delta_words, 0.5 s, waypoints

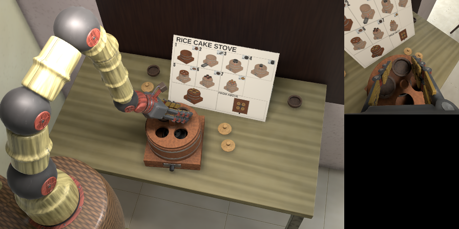R -75 1382 881, 60 75 28, 54 -12 -83, 57. Base. Camera 2368, -7 85 53, 100 8 0

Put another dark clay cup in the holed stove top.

R right 1 down 16 away 2 tipaway 0 close 6 B500500500
